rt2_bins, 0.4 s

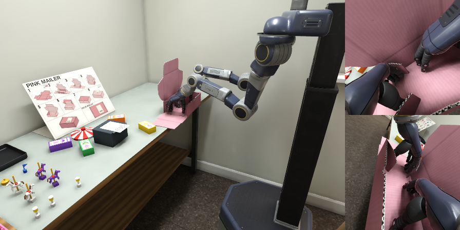R 580 -72 794, 3 3 -100, 40 91 4, 96, tips 15 -13 122, 21 105 125, 3 107 125, -13 105 122, -28 104 103. L 569 55 803, 3 -9 -100, -100 -7 -3, 62, tips 15 -12 127, 21 -91 127, 4 -86 125, -12 -91 122, -28 -92 108. Base. Camera -23 1152 1324, 45 -79 -41, -87 -49 -2

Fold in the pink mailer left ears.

0 128 128 128 128 128 128 0 128 128 128 128 128 128 129 128 128 128 128 128 128 128 128 128 124 128 128 128 128 90 128 131 127 128 128 127 128 126 128 128 126 128 128 126 127 128 128 128
